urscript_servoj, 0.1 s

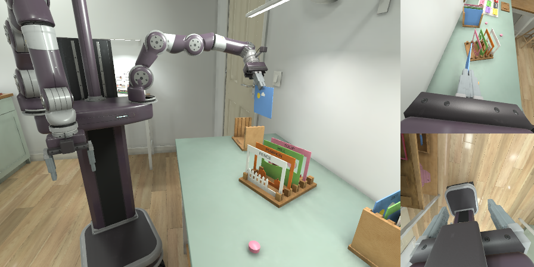R joints -14 24 20 127 0 9 14, 328 -119 879, 0 0 -100, 0 -100 0, 94. L joints 74 28 52 21 -132 -82 -99, 355 637 1092, 71 -19 -68, -28 -96 -2, 1. Torso joints 705. Base. Camera 1014 -74 1212, -80 48 -35, 51 86 0
servoj([-0.2486, 0.4184, 0.3436, 2.2206, 0.0082, 0.1599, 0.2406]) # right
rq_move(0) # right
servoj([1.2998, 0.4824, 0.9142, 0.3637, -2.3078, -1.4371, -1.7345]) # left
rq_move(252) # left
set_torso([0.705])
set_base([0.000, 0.000, 0.0000])

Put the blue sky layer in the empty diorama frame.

servoj([-0.2480, 0.4184, 0.3435, 2.2205, 0.0059, 0.1601, 0.2422]) # right
servoj([1.3538, 0.6089, 0.7847, 0.3146, -2.4232, -1.5484, -1.7735]) # left
rq_move(255) # left
set_base([0.000, 0.000, -0.0003])
